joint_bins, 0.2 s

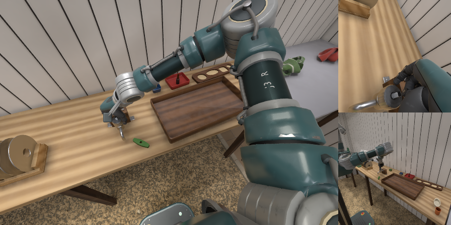R joints 109 26 -124 109 67 -31 50, 509 55 108, 0 -1 -100, 65 76 0, 36, tips 15 12 124, 15 82 126, 6 44 74, -10 40 66, -22 39 60. Torso joints 688. Base. Head -21 52. Camera 124 -30 583, 57 -22 -79, -36 -93 0

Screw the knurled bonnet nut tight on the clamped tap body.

126 131 128 117 192 144 32 96 128 128 128 128 128 128 128 128 128 128 128 128 128 128 128 128 128 128 128 128 128
